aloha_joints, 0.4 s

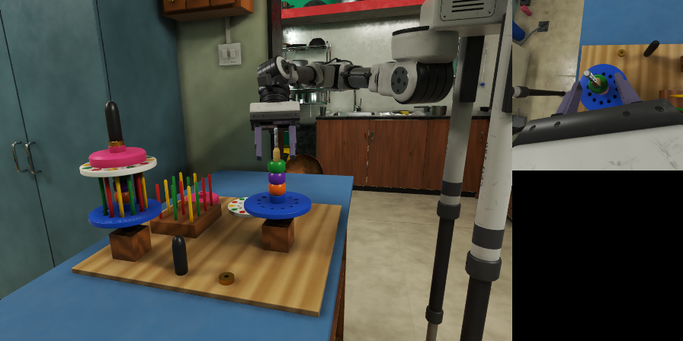R joints 60 92 -86 136 -63 57 -35, 535 187 1028, -17 62 -77, 97 25 -1, 60. Torso joints 690. Base. Camera 351 862 1172, 31 -92 -25, -95 -31 -4
[1.039, 1.614, -1.495, 2.366, -1.108, 0.997, -0.606, 0.55, 0.690, 0.000, 0.000, 0.000]

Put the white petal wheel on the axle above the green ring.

[1.059, 1.690, -1.410, 2.289, -1.033, 1.158, -0.673, 0.55, 0.690, 0.000, 0.000, 0.000]
